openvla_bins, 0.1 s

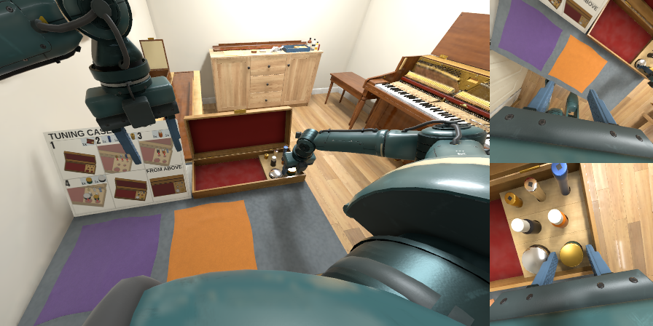R 196 32 766, -5 50 87, 98 -15 14, 54. L -167 -25 347, 0 72 69, 87 -34 36, 64. Base. Camera 594, 0 -72 -69

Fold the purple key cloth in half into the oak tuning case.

128 128 128 128 128 128 126 128 128 128 128 128 128 102 128 128 128
